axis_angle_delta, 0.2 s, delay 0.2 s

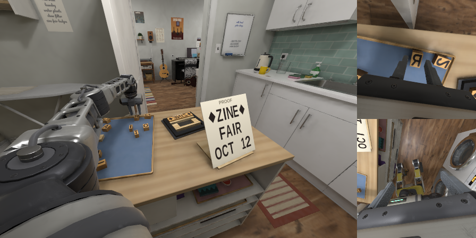R 300 -163 430, 0 0 -100, 0 -100 0, 110. L 381 722 53, 8 11 -99, 80 -60 0, 40. Base. Head 45 32. Camera 103 63 415, 60 60 -52, 71 -71 0

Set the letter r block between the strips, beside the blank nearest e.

left position: 0.0 -0.1 -1.7; rotation: 0.40 0.43 -0.81 0.1
